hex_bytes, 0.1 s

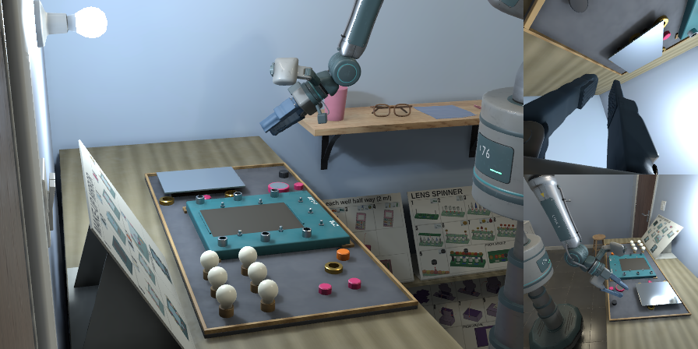R 20 518 1832, -79 62 0, -41 -52 -75, 22. Base. Camera 663, 0 34 94, 100 -1 0

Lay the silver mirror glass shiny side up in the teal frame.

88382386974F82696BC0D800800800
